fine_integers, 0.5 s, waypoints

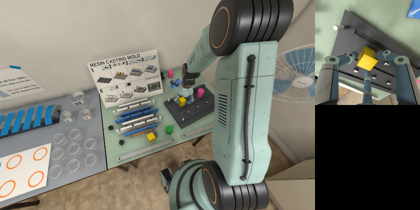R 420 -121 864, 1 -2 -100, 17 -99 2, 49, tips 0 -33 146, 28 16 146, -28 16 146. Base. Camera 38 187 1515, 51 -18 -84, -33 -94 0
42018,-12085,86424,31100,2654,207,4897,0,-3276,14641,2822,1610,14626,-2784,1620,14629,0,0,0

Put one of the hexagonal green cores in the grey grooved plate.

40768,-10870,90819,31154,2390,91,5004,0,-3390,14639,2905,1691,14628,-2917,1668,14630,-11,16,0
